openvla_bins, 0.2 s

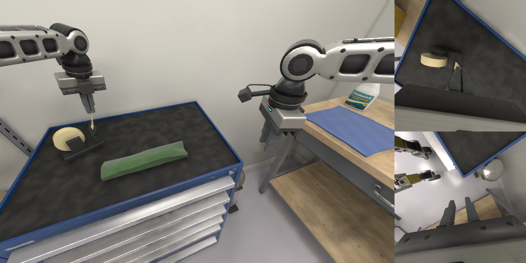R 189 31 399, 0 77 64, 0 -64 77, 24. L -370 -78 503, -21 75 62, 70 -33 63, 1. Base. Head 0 40. Camera 402, 0 -76 -64

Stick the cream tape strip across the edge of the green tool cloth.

128 128 128 128 128 128 55 124 126 120 132 131 125 1 128 128 128 128 128
